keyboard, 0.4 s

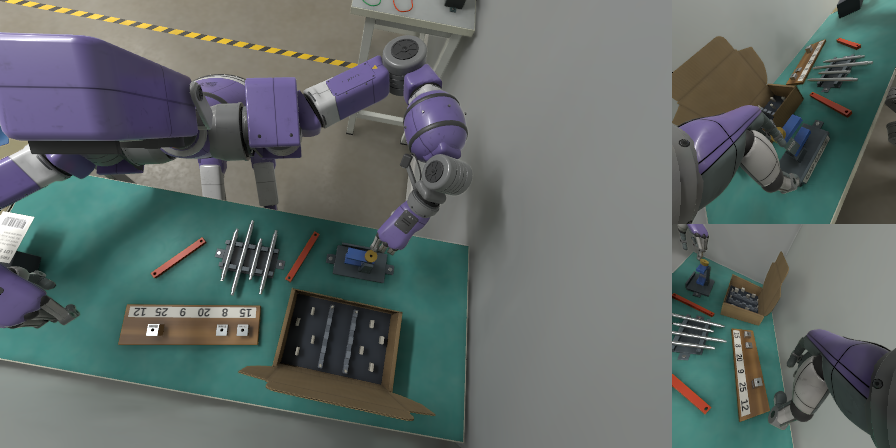R -428 559 46, 0 100 0, 77 -1 -64, 27, tips 17 18 107, 16 76 108, 6 44 74, -10 40 66. L 162 686 200, 0 100 0, 65 0 76, 30, tips 15 -15 124, 16 -77 125, 6 -43 74, -10 -40 66. Base. Camera 801, 6 94 32, 100 -7 0

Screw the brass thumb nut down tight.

L> d5 r1 s9 z4 index 0 -1 0
